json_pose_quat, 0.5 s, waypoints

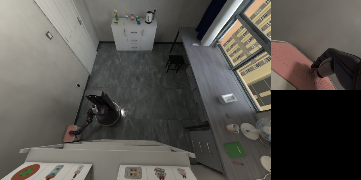R 415 -620 278, 3 -64 -77, 4 -76 64, 0, tips 11 33 104, 18 41 105, 4 43 104, -10 42 102, -23 44 92. Base. Camera 383 603 2148, -45 -2 -90, -5 100 0
{"arm": {"position": [0.415, -0.620, 0.278], "rotation": [0.343, 0.939, 0.021, 0.007], "gripper": 0.000, "thumb": [0.011, 0.033, 0.104], "index": [0.018, 0.041, 0.105], "middle": [0.004, 0.043, 0.104], "ring": [-0.010, 0.042, 0.102], "little": [-0.023, 0.044, 0.092]}, "base": [0.000, 0.000, 0.000]}

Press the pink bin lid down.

{"arm": {"position": [0.414, -0.619, 0.270], "thumb": [0.013, 0.040, 0.102], "index": [0.018, 0.038, 0.104], "middle": [0.003, 0.043, 0.104], "ring": [-0.010, 0.041, 0.102], "little": [-0.023, 0.043, 0.092]}}
